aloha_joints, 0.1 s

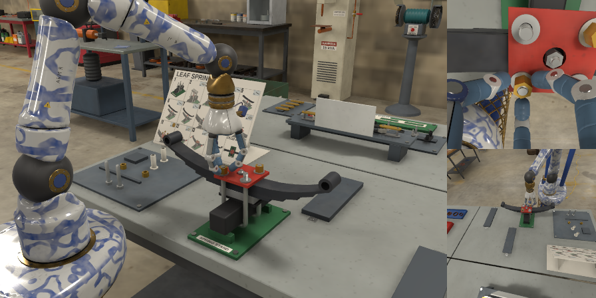R joints -4 12 -37 110 7 60 81, 403 -189 1032, -1 -1 -100, -45 -89 1, 27, tips 0 -22 146, 19 10 146, -19 12 146. Torso joints 528. Base. Camera -306 -750 1441, 73 57 -38, 61 -79 -2
[-0.069, 0.213, -0.639, 1.920, 0.131, 1.055, 1.417, 0.19, 0.000, -0.022, 0.146, 0.019, 0.010, 0.146, -0.019, 0.012, 0.146, 0.528, 0.000, 0.000, 0.000]

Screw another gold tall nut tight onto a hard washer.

[-0.069, 0.213, -0.639, 1.921, 0.130, 1.056, 1.417, 0.22, 0.000, -0.023, 0.147, 0.021, 0.011, 0.146, -0.021, 0.012, 0.147, 0.528, 0.000, 0.000, 0.000]
